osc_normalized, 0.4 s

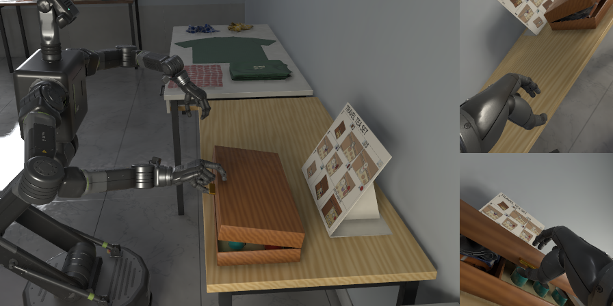R 550 -347 122, 77 0 -64, 64 0 77, 50, tips 15 14 124, 24 80 126, 6 79 125, -10 40 66, -21 39 59. L 492 233 113, 0 0 -100, -90 43 0, 45, tips 15 -17 125, 24 -77 125, 6 -77 126, -10 -40 66, -21 -39 60. Base. Camera 516 -1621 870, 5 89 -45, 100 -7 -1

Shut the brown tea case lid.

[-0.010, -0.002, -0.059, -0.004, -0.060, 0.000, 0.00, 0.000, 0.000, 0.000, 0.000, 0.000, 0.000, 0.000, 0.000, 0.000, 0.000, 0.000, 0.000, 0.000, 0.000, 0.000, 0.000, 0.000, 0.000, 0.000, 0.000, 0.000, 0.06, 0.000, 0.000, 0.000, 0.000, 0.000, 0.000, 0.000, 0.000, 0.000, 0.000, 0.000, 0.000, 0.000, 0.000, 0.000, 0.000, 0.000, 0.000]
